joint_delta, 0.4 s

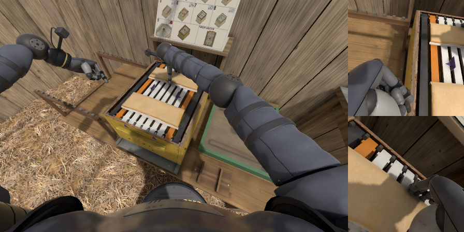R joints 81 -10 -81 30 41 -74 69, 736 1 264, -1 -3 -100, 91 -40 0, 91, tips 15 -7 125, 21 99 126, 4 99 125, -13 99 122, -28 97 106. L joints 80 64 -74 82 108 -66 29, 579 311 360, -27 -59 -76, -95 4 30, 0, tips 21 -44 80, 18 -48 125, 6 -43 75, -10 -40 66, -22 -39 60. Torso joints 592. Base. Head 0 54. Camera 123 0 725, 58 0 -81, 0 -100 0

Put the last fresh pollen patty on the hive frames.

R498498499497499502500505t500496499i500505499m500505500r500504500l500504498 L500499500498500499500500t500500500i500500500m500500500r500500500l501500501 B500500500
